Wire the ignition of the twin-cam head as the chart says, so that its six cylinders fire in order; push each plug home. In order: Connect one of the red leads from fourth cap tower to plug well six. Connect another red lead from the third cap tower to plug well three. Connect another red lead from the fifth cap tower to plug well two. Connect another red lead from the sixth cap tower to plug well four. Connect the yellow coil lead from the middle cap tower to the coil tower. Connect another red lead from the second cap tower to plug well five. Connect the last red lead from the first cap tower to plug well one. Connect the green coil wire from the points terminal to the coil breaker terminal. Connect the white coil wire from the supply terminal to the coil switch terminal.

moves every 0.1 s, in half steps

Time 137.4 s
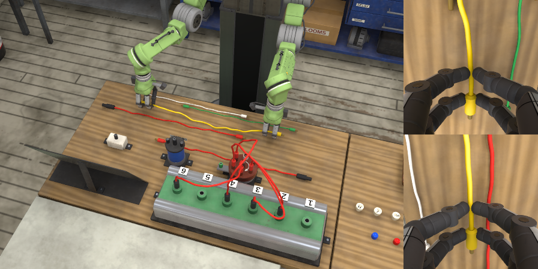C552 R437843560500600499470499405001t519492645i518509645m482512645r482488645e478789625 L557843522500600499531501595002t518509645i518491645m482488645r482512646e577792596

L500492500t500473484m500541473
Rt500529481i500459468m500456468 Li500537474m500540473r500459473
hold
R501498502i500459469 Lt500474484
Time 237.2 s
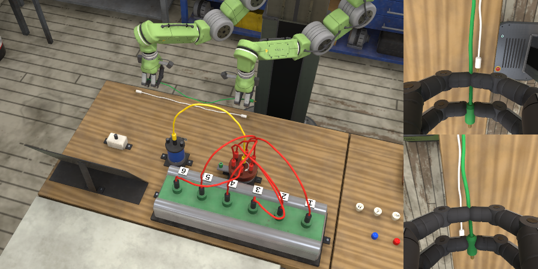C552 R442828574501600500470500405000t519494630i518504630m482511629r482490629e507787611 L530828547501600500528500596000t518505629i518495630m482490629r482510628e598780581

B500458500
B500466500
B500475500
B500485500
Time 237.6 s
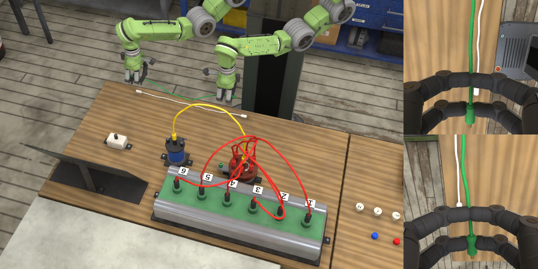C552 R427829579501600500470500405000t519494630i518504630m482511629r482490629e492787615 L515828552501600500528500596000t518505629i518495630m482490629r482510628e583780586

hold
hold
hold
hold
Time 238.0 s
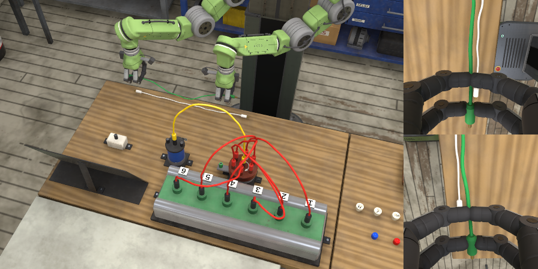C552 R427828579500600500470500404000t519494630i518504630m482511629r482490629e491787616 L515828552500600500528500596000t518505629i518495630m482490629r482510628e582780586

hold
hold
hold
hold
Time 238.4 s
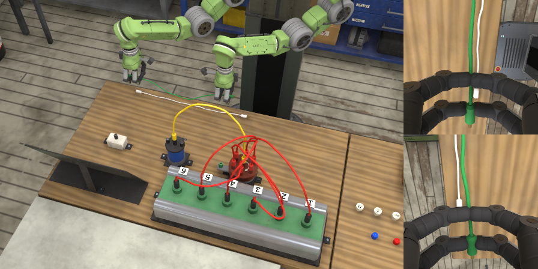C552 R426828579501600500470500405000t519494630i518504630m482511629r482490629e491787615 L514828552501600500528500596000t518505629i518495630m482490629r482510628e582780586

hold
hold
hold
hold
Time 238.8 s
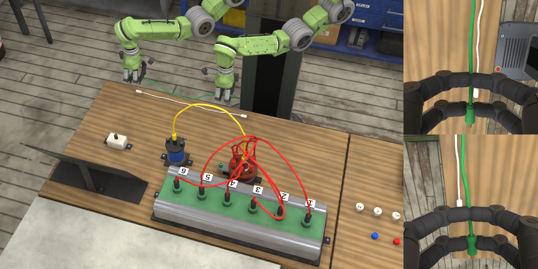C552 R426828579500600500470500405000t519494630i518504630m482511629r482490629e491787615 L514828552500600500528500596000t518505629i518495630m482490629r482510628e582780586

hold
hold
hold
hold
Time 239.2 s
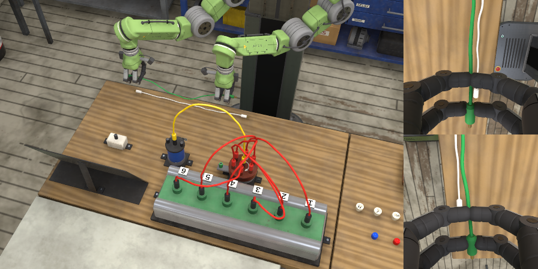C552 R426828579500600500470500405000t519494630i518504630m482511629r482490629e491787616 L514828552501600500528500596000t518505629i518495630m482490629r482510628e582780586

Rt499525477
hold
hold
hold
hold
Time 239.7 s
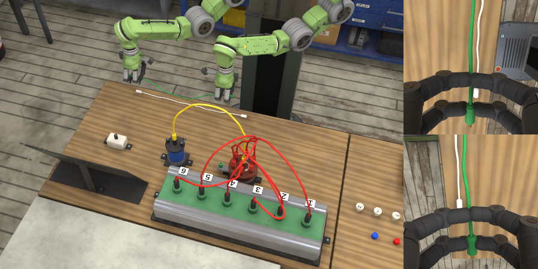C552 R426828579500600500470500405000t518495630i518505631m482511629r482490629e491787615 L514828552501600500528500596000t518505629i518495630m482490629r482510628e582780586

Rt501525477
hold
hold
Ri500464460
Rt500525476
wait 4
R510498493496502497500 L498492501
R522496481492506493500 L495486503501500502500
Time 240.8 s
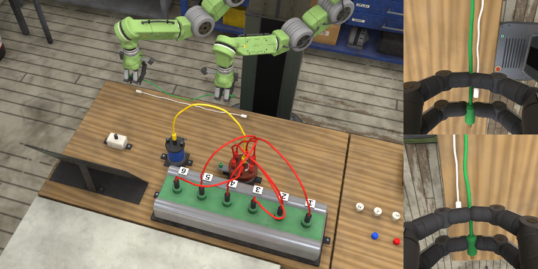C552 R427828578501600499470500405000t518495630i518505631m482511629r482490629e491786616 L514827552501600500528500596000t518505629i518495630m482490629r482510628e581780586

R537496467486508484500 L487474502501498506500
R549498455481510478500 L483462501500498513500
R557496447477514475500 L476448500501496521500
R561496442476516474500 L472440502502494528500
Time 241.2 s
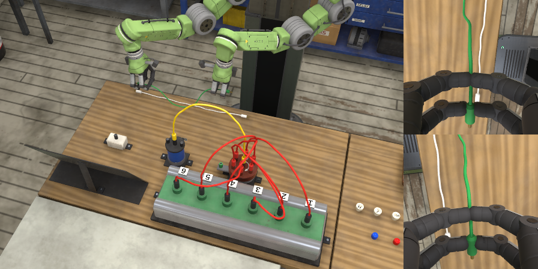C552 R438828567517597484460492409000t518495630i518505631m482511629r482490629e492784616 L508818552489599500525502597000t518505629i518495630m482490629r482510628e581778586

R565496441476516474500 L470434501502494532500
R565496441475516474500 L469432499504492536500
R562496440474516473500 L471434496505492538500
R562496440474516473500 L476434491503492539500
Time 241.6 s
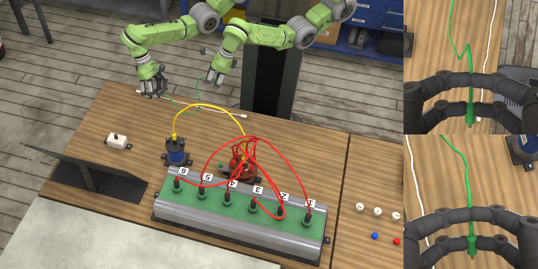C552 R452827553532588464447485416000t518495630i518505631m482511629r482490629e495783617 L501804551463593501519506598000t518505630i518495630m482490629r482510628e584778586

R566498442474514473500e512504506 L483436484503492539500e519516498
R567498441475514474500 L491438476503492539500
R567498441475516474500 L502438466503492539500
R568496443474516473500 L507438459503492539500
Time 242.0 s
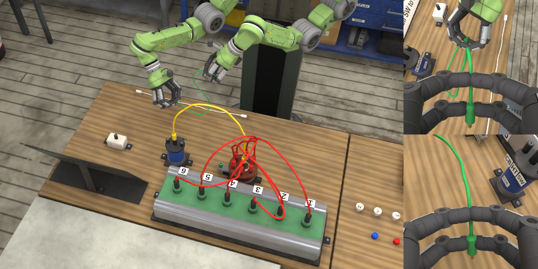C552 R466826540543572446435483426000t518495630i518505631m482511629r482490629e501785619 L498790545438579500511509599000t518505630i518495630m482490629r482510628e589780585

R568498443474516473500 L510440455503492539500
R568498443475516474500 L510442455503492539500
R565498441474516473500 L510442455503492539500
R562498440474516473500 L510442455503492539500
